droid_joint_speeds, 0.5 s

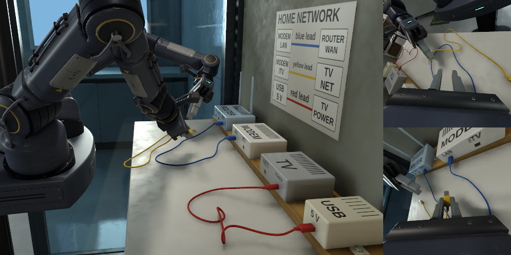R joints 33 42 49 130 32 -19 142, 454 -40 78, 53 57 -63, 12 -78 -61, 15. L joints 21 59 40 70 -7 84 23, 497 80 103, -44 -63 -64, -26 77 -58, 24. Torso joints 461. Base. Camera 252 -972 372, 22 93 -28, 97 -22 0

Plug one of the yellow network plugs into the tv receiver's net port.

[-0.27, -0.50, -0.76, -0.10, 0.33, 0.25, -0.46, 1.00, 0.01, -0.16, -0.07, 0.08, 0.04, -0.02, 0.25, 0.78, 0.000, 0.000, 0.000, 0.000]
